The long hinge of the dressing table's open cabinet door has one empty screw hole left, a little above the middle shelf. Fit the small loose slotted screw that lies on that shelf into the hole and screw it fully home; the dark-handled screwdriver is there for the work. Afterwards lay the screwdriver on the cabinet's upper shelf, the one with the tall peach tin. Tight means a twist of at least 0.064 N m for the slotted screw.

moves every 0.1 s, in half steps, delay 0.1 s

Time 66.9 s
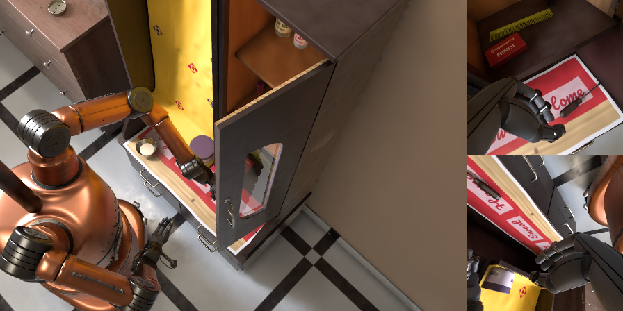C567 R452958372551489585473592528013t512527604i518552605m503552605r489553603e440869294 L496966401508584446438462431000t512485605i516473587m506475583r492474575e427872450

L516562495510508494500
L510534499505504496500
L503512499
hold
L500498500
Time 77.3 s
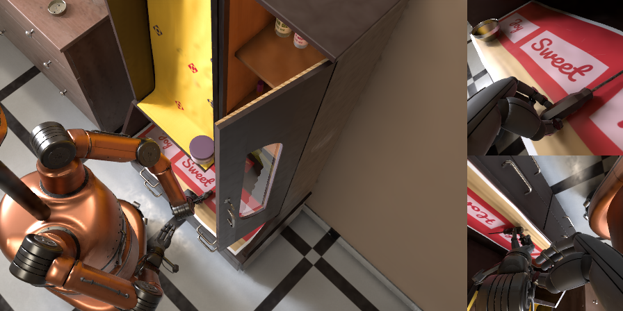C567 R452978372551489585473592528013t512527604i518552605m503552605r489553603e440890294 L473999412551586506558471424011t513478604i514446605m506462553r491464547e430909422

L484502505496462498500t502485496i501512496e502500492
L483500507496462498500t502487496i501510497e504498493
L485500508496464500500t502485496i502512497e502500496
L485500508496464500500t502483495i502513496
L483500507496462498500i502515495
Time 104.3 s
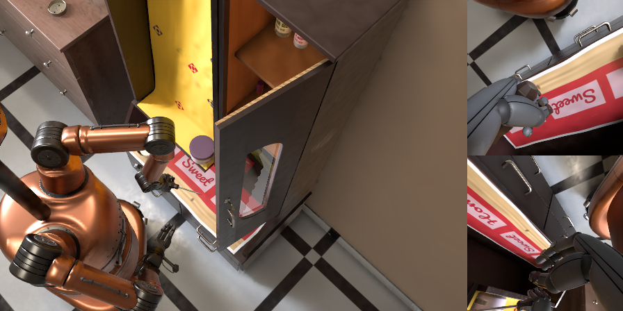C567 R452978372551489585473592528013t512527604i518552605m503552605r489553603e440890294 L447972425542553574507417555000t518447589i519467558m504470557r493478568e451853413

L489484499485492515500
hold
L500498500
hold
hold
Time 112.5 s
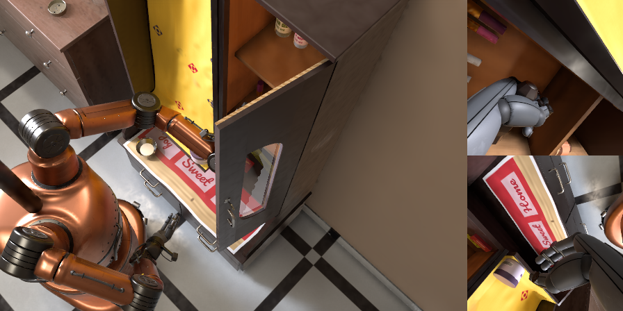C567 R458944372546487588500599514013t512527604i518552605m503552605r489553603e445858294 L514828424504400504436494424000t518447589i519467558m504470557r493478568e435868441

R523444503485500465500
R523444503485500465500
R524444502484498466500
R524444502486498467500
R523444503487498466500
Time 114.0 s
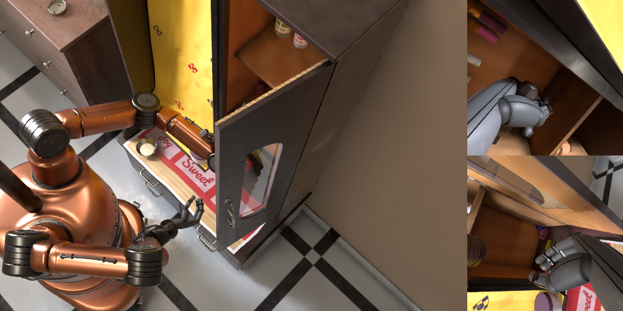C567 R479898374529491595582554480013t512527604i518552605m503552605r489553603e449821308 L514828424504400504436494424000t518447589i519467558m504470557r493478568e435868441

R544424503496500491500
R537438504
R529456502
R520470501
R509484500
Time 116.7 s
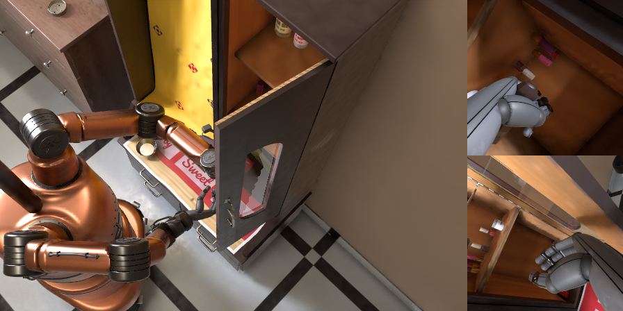C567 R491878375528493596586546478013t512527604i518552605m503552605r489553603e444804307 L526831425552433554458426449000t518447589i519467558m504470557r493478568e440867432

hold
hold
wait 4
L495492493497492505500
L491486486497486510500
L490486481500486509500
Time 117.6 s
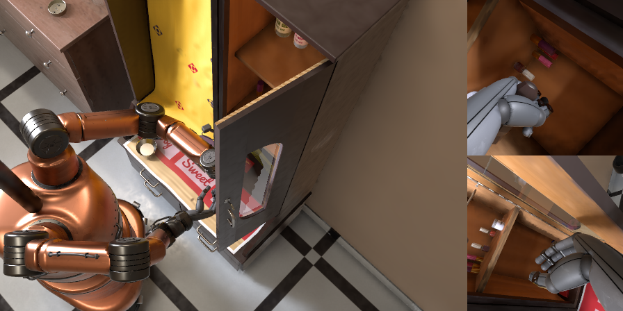C567 R491878375528493596586546478013t512527604i518552605m503552605r489553603e444804307 L525831425552435555460424448000t518447589i519467558m504470557r493478568e441867431

L490490485502488508500
L493492492503492504500
hold
L500500500
hold
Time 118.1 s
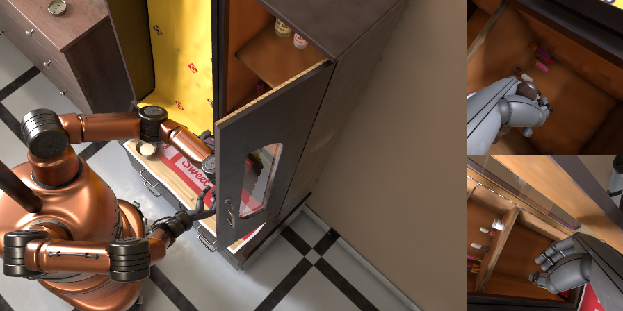C567 R491878375528493596586546478013t512527604i518552605m503552605r489553603e444804307 L523829422550437559469423444000t518447589i519467558m504470557r493478568e443863427

hold
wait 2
L501500498
L503500499499500502500
L503498499
hold
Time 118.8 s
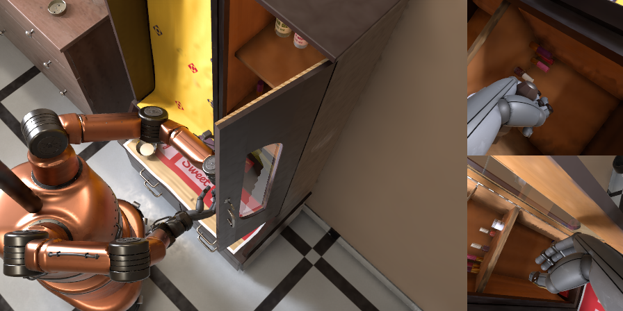C567 R491878375528493596586546478013t512527604i518552605m503552605r489553603e444804307 L524829422550437559469423444000t518447589i519467558m504470557r493478568e443863426

hold
L498500499
hold
L499500497
hold
L500498500
hold
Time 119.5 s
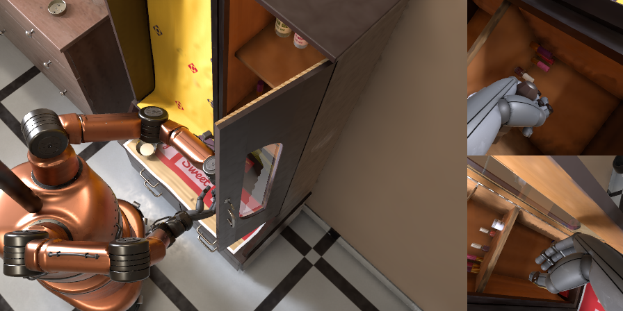C567 R491878375528493596586546478013t512527604i518552605m503552605r489553603e444804307 L524829422550437559469423445000t518447589i519467558m504470557r493478568e444863426

L499496502
hold
L498500499
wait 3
L500498500
hold
L500496500
hold
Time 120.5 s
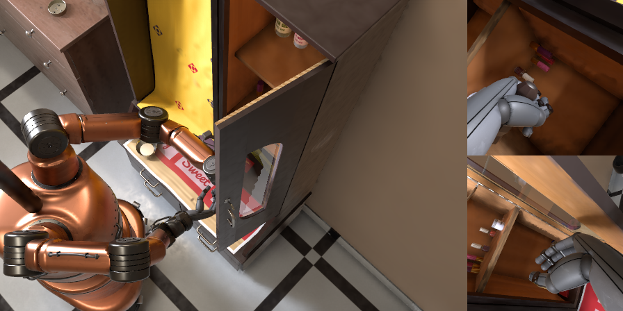C567 R491878375528493596586546478013t512527604i518552605m503552605r489553603e444804307 L524829422550437559469423445000t518447589i519467558m504470557r493478568e444863426

L500500500
L498502499
hold
hold
L501498498
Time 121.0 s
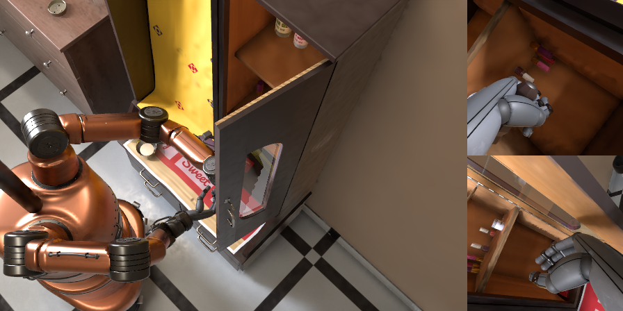C567 R491878375528493596586546478013t512527604i518552605m503552605r489553603e444804307 L524829422550437559469423445000t518447589i519467558m504470557r493478568e444863426

hold
L501498498
L501498498
hold
L501498498
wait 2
L503500499509504487500
L503500499519508474500e487520516
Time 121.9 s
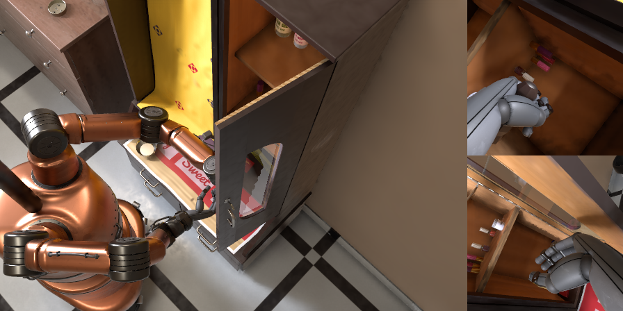C567 R491878375528493596586546478013t512527604i518552605m503552605r489553603e444804307 L524829422551437559469423444000t518447589i519467558m504470557r493478568e444863426

L504502500523510469500
L504500500525512470500
L504496497527512471500
L504496497524510472500
L504496497515506481500
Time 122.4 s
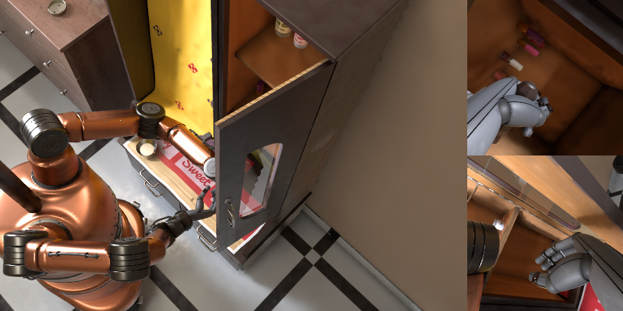C567 R491878375528493596586546478013t512527604i518552605m503552605r489553603e444804307 L524829421537416540448445435000t518447589i519467558m504470557r493478568e440867432

hold
L498498499
L495498502
hold
Lt508483484m502496497r500501497
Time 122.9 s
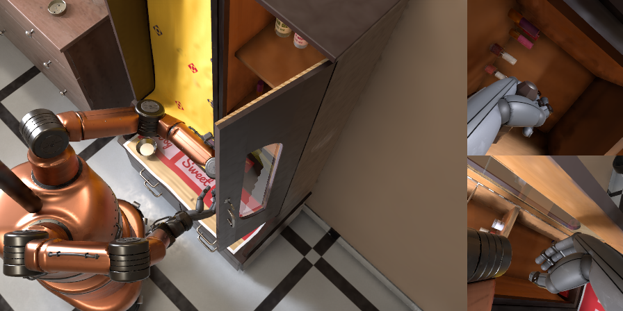C567 R491878375528493596586546478013t512527604i518552605m503552605r489553603e444804307 L524828421532411533442454433000t518447589i519467558m504470557r493478568e439867434

Lr500501496
Lm503496497
Lr501500497
L499496502t503483485m500497496
L501496498m498498495
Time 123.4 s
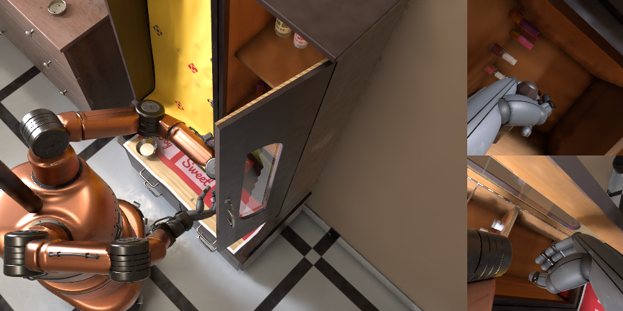C567 R491878375528493596586546478013t512527604i518552605m503552605r489553603e444804307 L524828421531411533442454433000t525447588i519467558m506469558r493478565e439867433

L502496496502500496500
L498496492512502486500
L495494488524502477500
L491494486533500468500
L488494484537500461500
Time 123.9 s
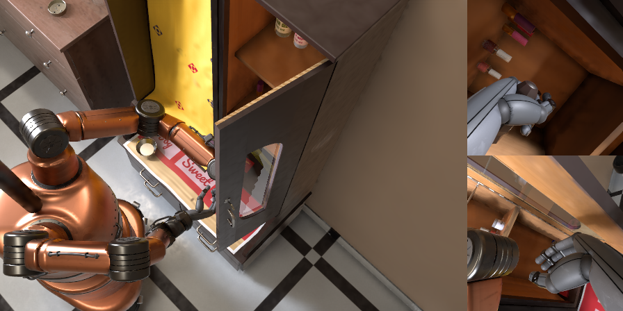C567 R491878376528493596586546478013t512527604i518552605m503552605r489553603e444804307 L523828420524406525439465429000t526446588i519467558m505470557r494477565e440866433

L485496481542502456500
L485498481543502457500
L487500482541502458500
L486500483539500462500
L485498481534498471500
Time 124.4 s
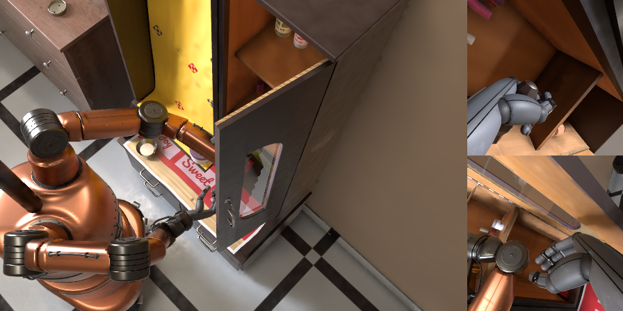C567 R491878375528493596586546478013t512527604i518552605m503552605r489553603e444804307 L518828415485402486436520426000t527445588i519467558m505470557r494477565e444862427

L488496480525496479500
L493496487513498489500
L498496492505500496500
hold
hold
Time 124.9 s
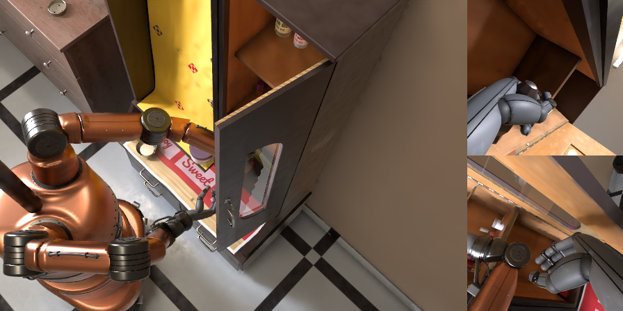C567 R491878375528493596586546478013t512527604i518552605m503552605r489553603e444804307 L516828412475408471442539428000t527445588i519467558m505470557r494477565e445861423

L496496491507498495500
L492494485514494491500
L491494479516492491500
L491494479516492491500m500497497r500500498
L494496486t500485486r500500497
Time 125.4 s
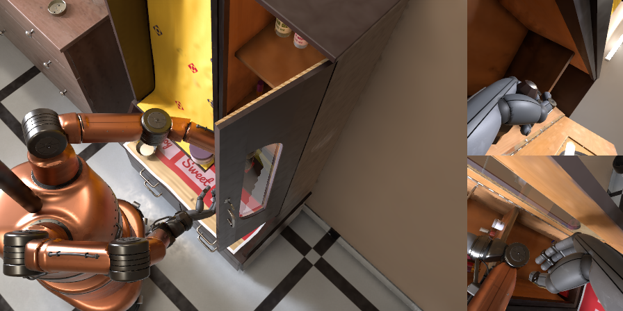C567 R491878375528493596586546478013t512527604i518552605m503552605r489553603e444804307 L515827409473412462447547429000t527445588i519467558m505470557r494477564e446860422

L498498492504498497500r500500496
Lm499497496
L499498497501502498500m499498495r501500497
hold
hold
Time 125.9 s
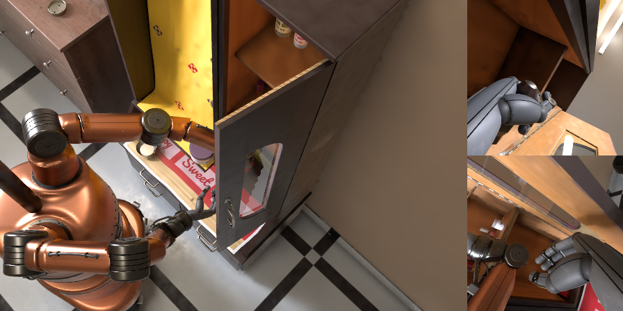C567 R491878375528493596586546478013t512527604i518552605m503552605r489553603e444804307 L514827408472414457450551430000t527445587i519467558m505469558r494476561e446860422

L494498486507494495500
L489498474514488491500
L488498471515484492500
L490498472514486494500
L494500481508492498500
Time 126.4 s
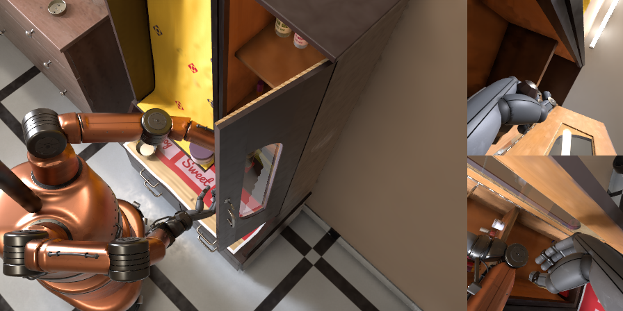C567 R491878375528493596586546478013t512527604i518552605m503552605r489553603e444804307 L512827403473420447459559431000t527445587i519467558m504470557r494476561e446858423

hold
L500498496501500498500
hold
hold
L505500512494508503500
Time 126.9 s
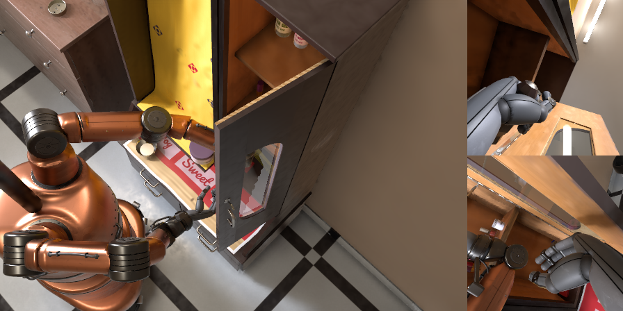C567 R491878375528493596586546478013t512527604i518552605m503552605r489553603e444804307 L511827401474421444461561431000t527445587i519467558m504470557r494476561e446858423

L507500524486516506500
L508500532483520507500
L506500535481520506500
L510504540472520510500e491518509
L515508540461520518500e487522520
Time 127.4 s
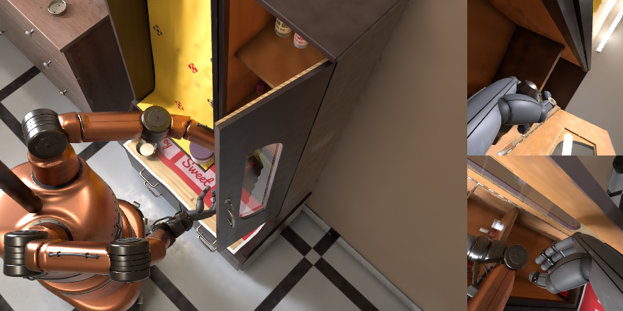C567 R491878375528493596586546478013t512527604i518552605m503552605r489553603e444804307 L513827408472414457450551430000t527445587i519467558m504470557r494476560e445859424

L519506533451514533500
L522500527443508547500
L521498525438504555500
L520498522436502561500
L521502520435500565500
